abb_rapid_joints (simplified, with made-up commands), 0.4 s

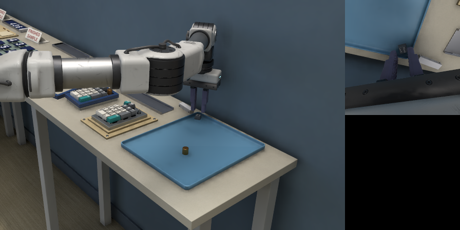R joints 19 88 -93 69 -91 86 -172, 851 170 43, 0 1 -100, -67 74 0, 21. Torso joints 624. Base. Camera 225 -798 593, 43 78 -45, 88 -47 3
MoveAbsJ [19.0,87.6,-92.6,68.8,-91.3,86.3,-172.0], v10, fine, tool0;
g_MoveTo 20.8;
Set_torso [624.4];
Set_base [0.0,0.0,0.0];

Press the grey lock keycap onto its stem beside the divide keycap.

MoveAbsJ [18.9,89.1,-95.4,68.6,-88.9,84.2,-172.2], v30, fine, tool0;
Set_torso [627.1];
Set_base [0.1,0.1,0.0];
